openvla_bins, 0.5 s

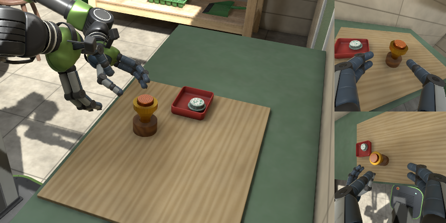R -139 -50 817, 49 60 63, -27 79 -55, 75, tips 0 -47 145, 12 45 147, -12 46 147. L -90 -65 987, 66 69 -30, -64 30 -71, 74, tips 0 45 146, 12 -44 147, -12 -47 146. Camera 622, 4 -81 -59

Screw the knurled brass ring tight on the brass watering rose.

118 130 118 133 137 115 153 128 128 128 128 128 128 128 128 128 146 73 142 183 123 156 146 128 128 128 128 128 128 128 128 128
